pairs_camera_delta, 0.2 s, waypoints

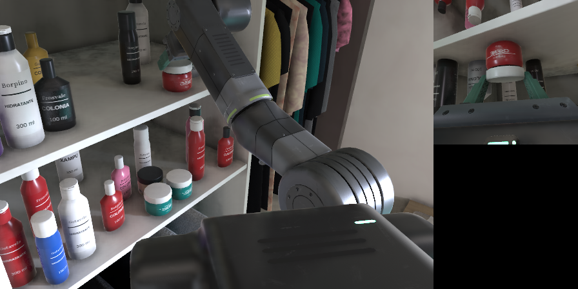R -88 -185 816, -45 19 87, -84 25 -49, 65. Camera 1796, 3 -87 -50

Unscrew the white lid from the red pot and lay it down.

position x=-2 y=+7 z=+7 rotation rx=-0.7 ry=-11.3 rz=-7.5 grip=-9
